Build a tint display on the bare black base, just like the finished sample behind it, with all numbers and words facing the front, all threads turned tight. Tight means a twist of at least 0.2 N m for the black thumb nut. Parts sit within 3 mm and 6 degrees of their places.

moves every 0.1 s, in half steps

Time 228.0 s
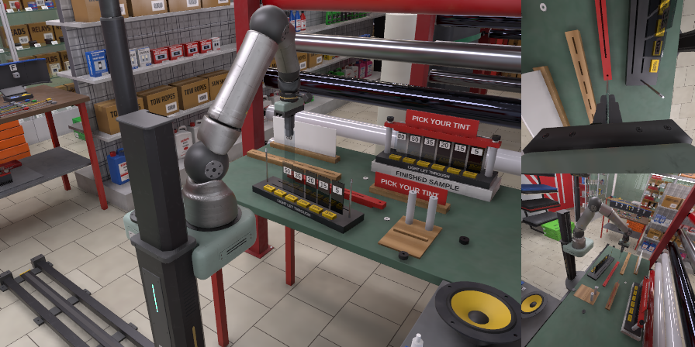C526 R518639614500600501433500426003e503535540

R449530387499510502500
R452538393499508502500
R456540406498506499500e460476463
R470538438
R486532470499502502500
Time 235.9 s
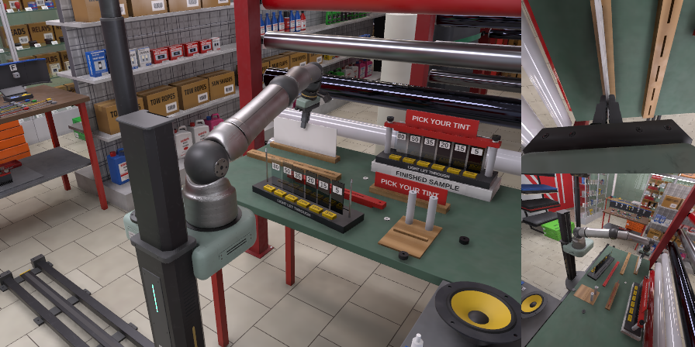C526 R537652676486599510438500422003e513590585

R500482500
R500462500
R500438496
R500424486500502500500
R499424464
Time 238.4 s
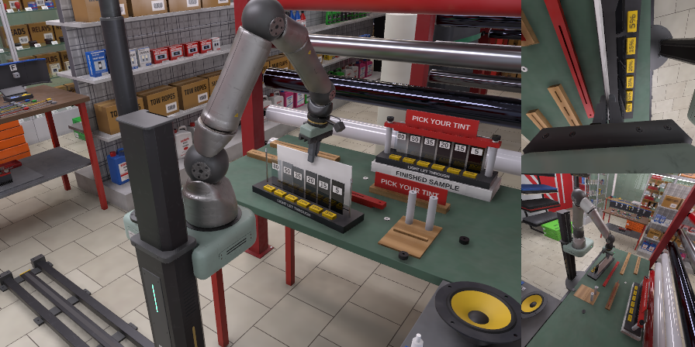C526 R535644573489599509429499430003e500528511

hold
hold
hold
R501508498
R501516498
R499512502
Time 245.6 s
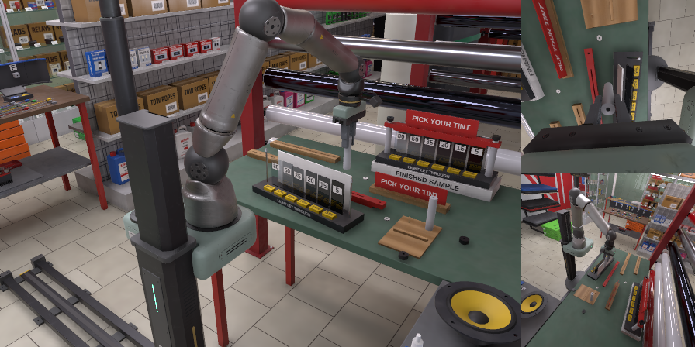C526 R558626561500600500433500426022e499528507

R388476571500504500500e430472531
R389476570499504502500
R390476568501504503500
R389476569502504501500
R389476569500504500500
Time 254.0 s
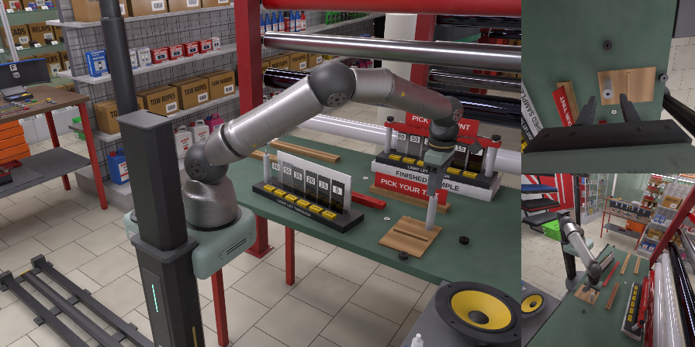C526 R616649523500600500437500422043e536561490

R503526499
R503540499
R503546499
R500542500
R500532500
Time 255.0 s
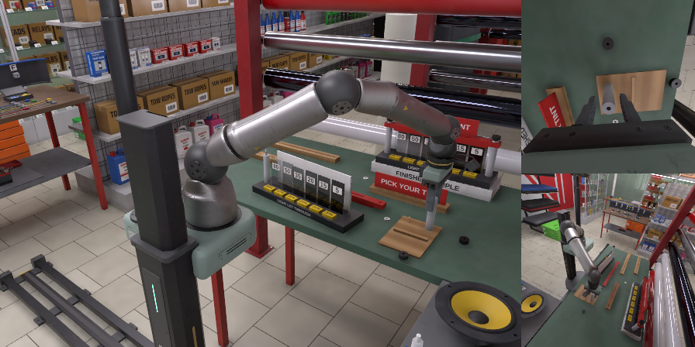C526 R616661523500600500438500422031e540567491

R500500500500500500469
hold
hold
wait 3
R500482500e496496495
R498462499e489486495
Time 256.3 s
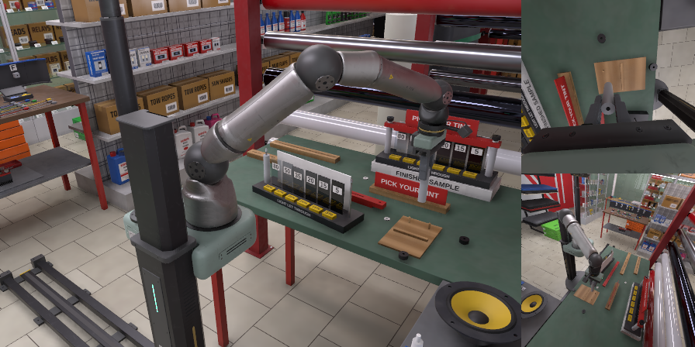C526 R606636525500600500435500424022e529552490

R403428521500506500500e417420504
R393440522499508502500e410424507
R389448522501508503500
R388456523501508503500
R387462525502508501500
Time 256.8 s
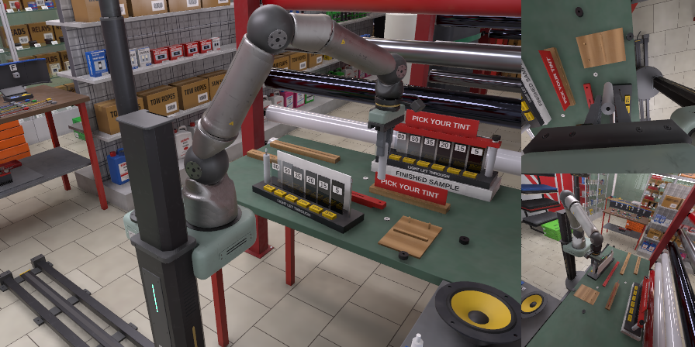C526 R577621531500600500430500428022e503532493

R392478524
R407494519499504502500
R443512511
R475524506e493498500
R494520501
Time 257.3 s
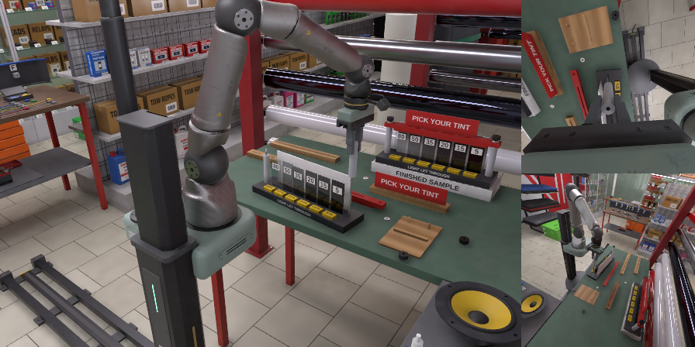C526 R560622535500600500428500430022e486524501

R500508500
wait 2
R500500500
hold
R500502500
R500504500
R500508500
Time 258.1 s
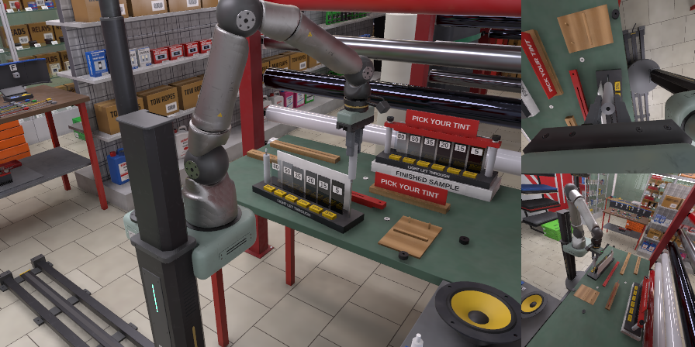C526 R560623535500600500428500430022e487524500

R500512500
R500510500
hold
hold
hold
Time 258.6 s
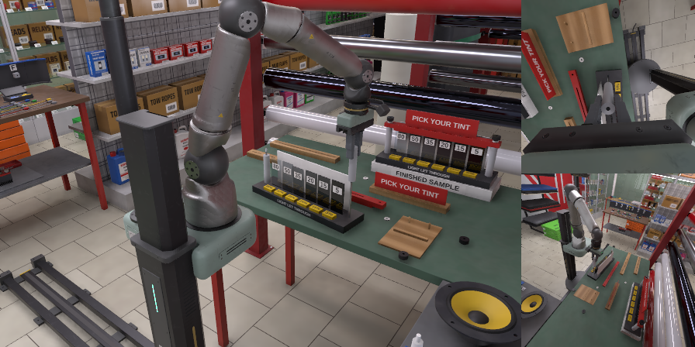C526 R560625535500600500428500430022e488524500

R500518500
R498540499
R500562500
R500576500
R500582500e554526482
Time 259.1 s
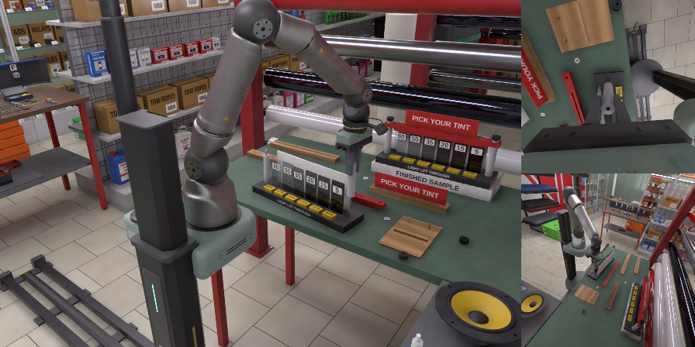C526 R560640534499600500428499430022e496528497

R500582500e556528483
R500570500
R500556500
R500538500
R500522500
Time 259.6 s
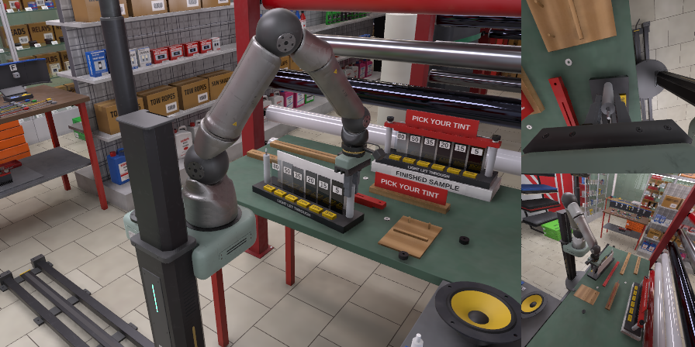C526 R560656535500600500428500430022e508534496

R500508500
hold
R500500500
hold
R500500500500500500515
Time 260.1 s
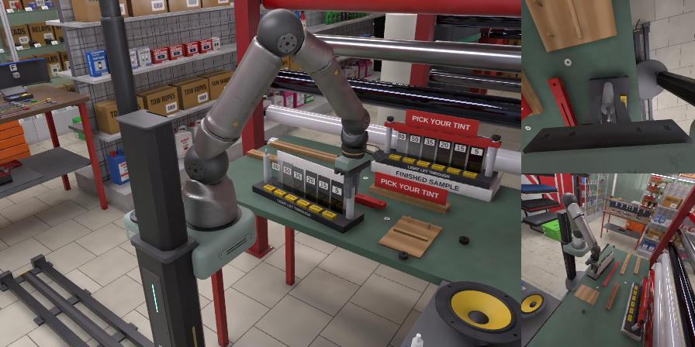C526 R560657535500600500428500430024e509534496

hold
hold
hold
hold
hold
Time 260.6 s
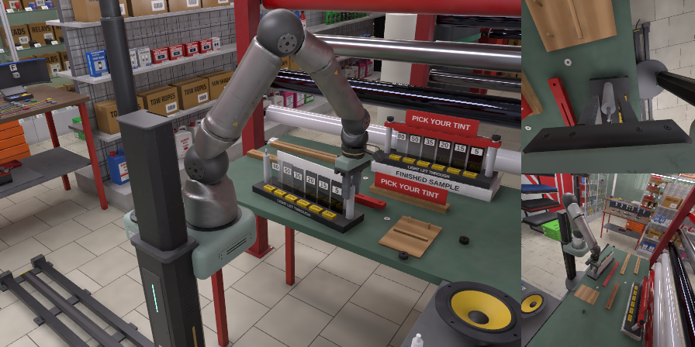C526 R560657535500600500428500430037e509534496

R500482500
R500460500
R498438499
R498426506500500500508e452476500
R496436528502500501500
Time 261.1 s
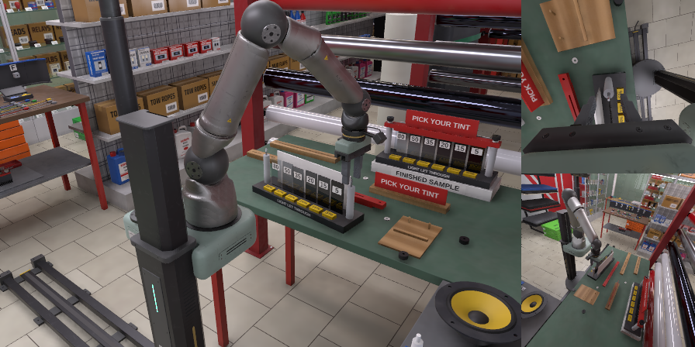C526 R560642536500600500428500430045e500530496

R494460558504498505500
R489488592507496507500
R485508614509496508500
R482522621510496511500
R482532621511496512500e574542528
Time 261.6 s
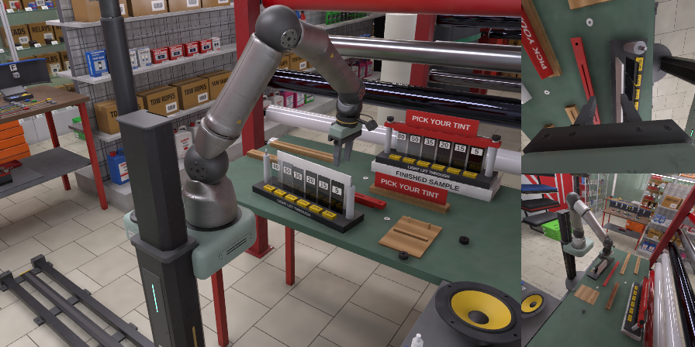C526 R556642563492599507431499428045e508533503

R485548614511496512500e579550532
R487562603511494509500e577556539
R488576582509496508500e571560538
R490584557509498508500
R495572530507498504500
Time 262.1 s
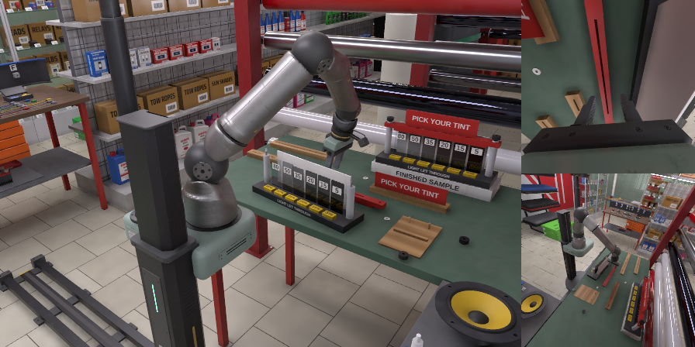C526 R553659585483597514433499426045e528548512

R499550513503498502500
R499524502
hold
hold
hold
hold
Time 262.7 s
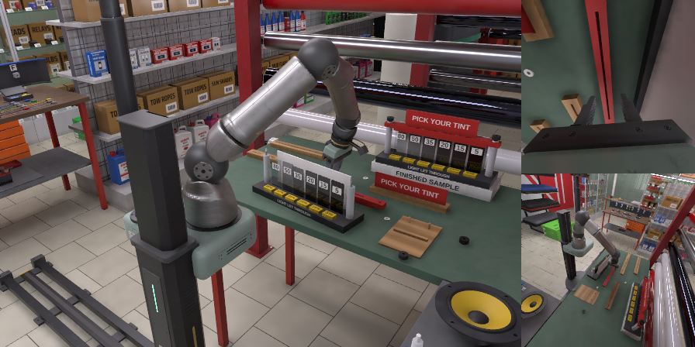C526 R553666587482597516434500425045e532552514

R500500500
R502506501
R503518502
R505532503
R503544502
R502546501
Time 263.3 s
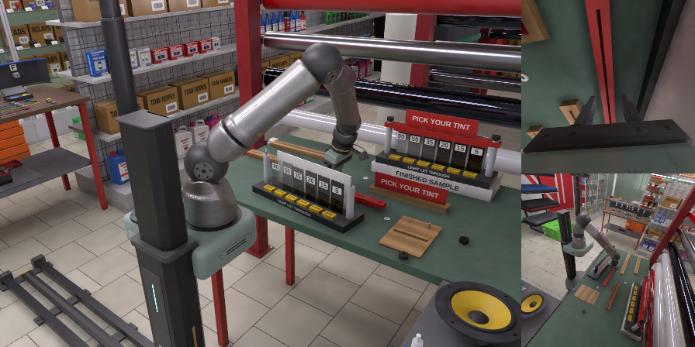C526 R553673587482597516434500425045e534556516

R502538501e518524505
R502524501
R501512498
R500504500
R500500500
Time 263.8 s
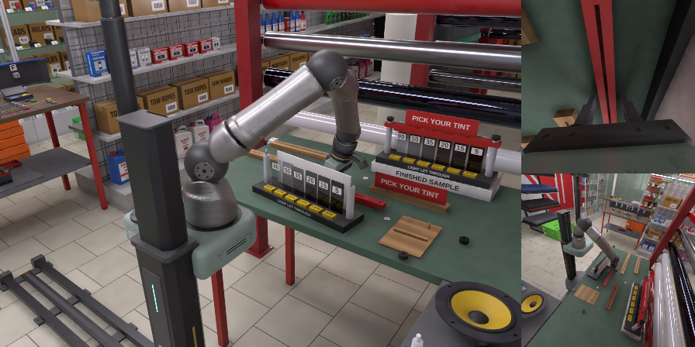C526 R554679587482597516434500425045e537560517

hold
R500498500500500500460
R500500500500500500460
R500500500500500500460
R500500500500500500490
R500500500500500500490
R500500500500500500490
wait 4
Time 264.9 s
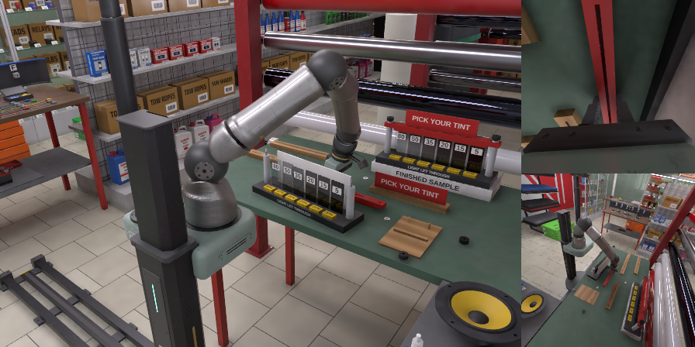C526 R554678587482597516434500425028e537560517

R500484500
R498462499
R497428498500502500500
R493400496500504500500e457446470
R486388489500504500500
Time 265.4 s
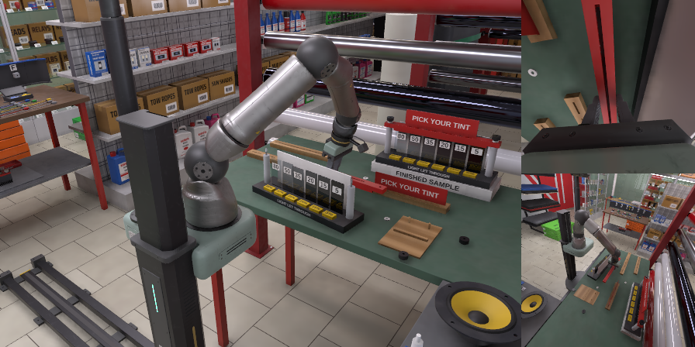C526 R553661586482597516432500426028e531551514

R477388481502504501500
R464398475500504500500
R452412464500504500500
R436432452500504500500e410442462
R423452442499504502500
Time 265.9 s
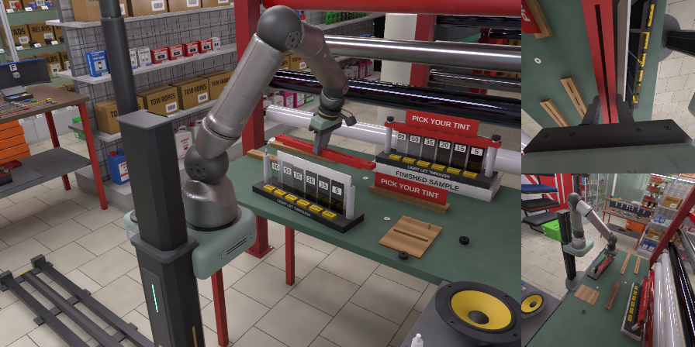C526 R539637576484597517429501429028e509533504

R425480443499504502500
R436506452
R462522471
R486526489
R498520499
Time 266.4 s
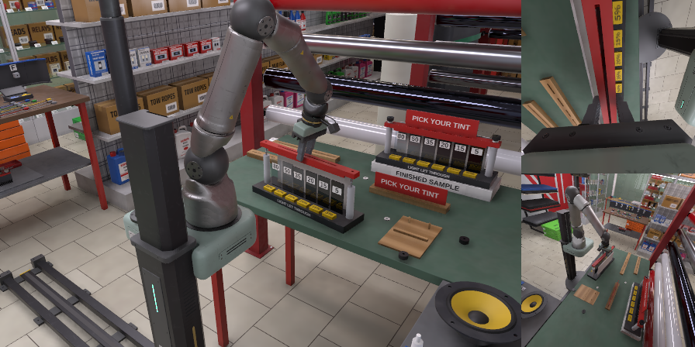C526 R528640568483597517429500430028e494526501

hold
hold
hold
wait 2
R500504500
R500508500
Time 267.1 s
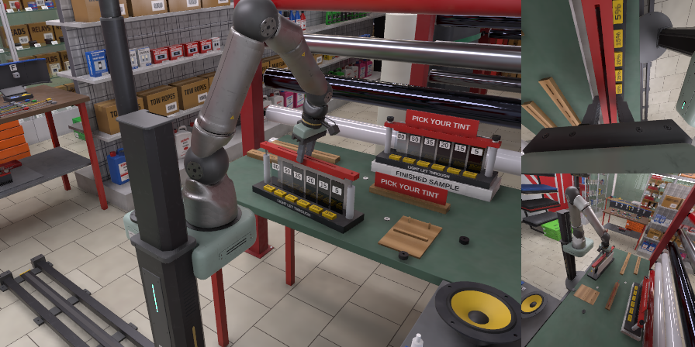C526 R528641568483597517428500430028e496527502

R500510500
R500510500
R500508500
hold
hold
